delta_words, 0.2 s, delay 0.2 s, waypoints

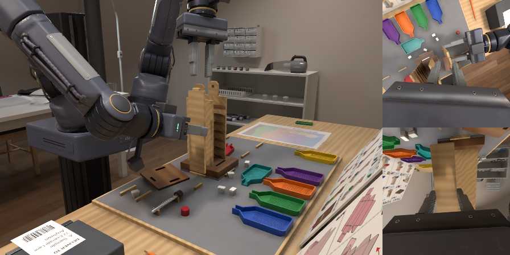R 4 201 680, 68 32 66, -72 8 69, 47. L 22 70 712, -3 96 -27, -91 -14 -39, 26. Base. Camera 354, 0 28 96, 100 1 0

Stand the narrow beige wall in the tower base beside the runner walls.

R right 3 up 1 away 1 tipaway 5 cw 4 close 10 L left 4 down 3 near 9 tipaway 6 ccw 6 B500500500
